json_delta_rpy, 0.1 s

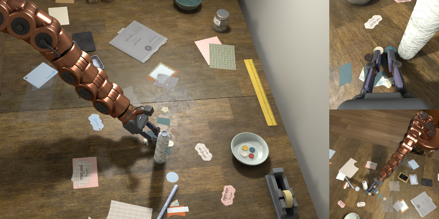R 769 -373 21, 73 -43 -53, -51 -86 0, 16. Camera 553 -1121 1234, 16 58 -80, 98 -15 9

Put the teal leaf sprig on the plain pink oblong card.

{"arm": {"position": {"x": -5.0, "y": 4.1, "z": 1.1}}}
